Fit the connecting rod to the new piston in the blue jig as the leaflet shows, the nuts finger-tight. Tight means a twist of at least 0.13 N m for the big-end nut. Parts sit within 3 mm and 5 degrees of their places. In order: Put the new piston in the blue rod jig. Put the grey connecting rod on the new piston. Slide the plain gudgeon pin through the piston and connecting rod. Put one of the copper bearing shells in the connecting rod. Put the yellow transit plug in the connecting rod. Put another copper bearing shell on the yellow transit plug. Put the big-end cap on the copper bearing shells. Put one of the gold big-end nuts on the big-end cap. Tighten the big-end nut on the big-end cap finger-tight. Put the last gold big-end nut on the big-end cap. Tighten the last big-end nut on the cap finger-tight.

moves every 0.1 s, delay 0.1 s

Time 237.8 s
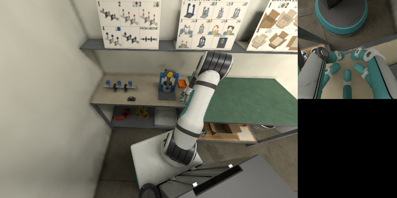C553 R581679384484594471459520589032t500476646i522493647m514519647r486519647l477493647e559554332

R511496556525481490500
R509500552523484490500
R506501532515490494500
R502500512
R501500501502500499500
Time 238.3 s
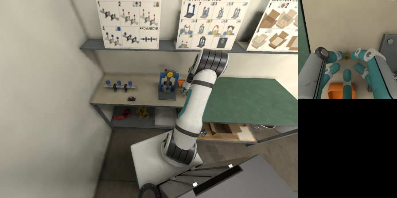C553 R586679406499600499439500579032t500476646i522493647m514519647r486519647l477493647e556553332

hold
hold
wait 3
R500500498
hold
hold
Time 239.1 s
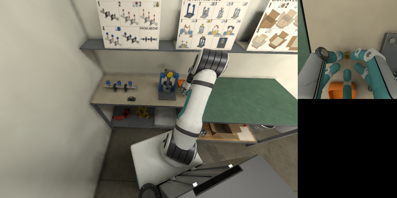C553 R586679406500600500439500580032t500476646i522493647m514519647r486519647l477493647e556553332

hold
R500507499
R500515500
R500518500
R500514499
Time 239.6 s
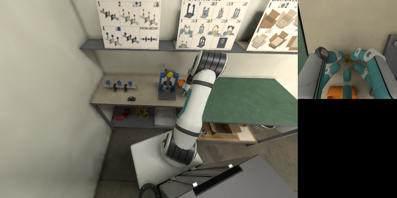C553 R586685406500600500439500580032t500476646i522493647m514519647r486519647l477493647e557556335

R500507499
R500501499
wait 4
Rt500503500i496501500m498497500r502497500l504501500
Rt500507500i493502500m496494500r504494500l507502500
Rt500509500i490503500m494492500r506492500l510503500
